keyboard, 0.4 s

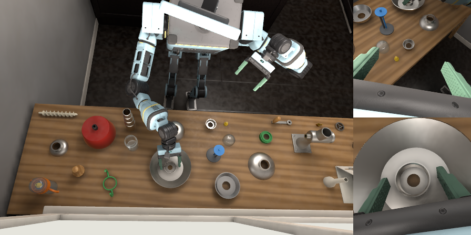R 70 1181 190, 11 77 -64, -99 0 -16, 82. L 413 929 557, -54 65 -53, -60 14 79, 110. Base. Camera 2013, 8 93 36, 100 -9 0

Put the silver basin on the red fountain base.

R> f6 s4
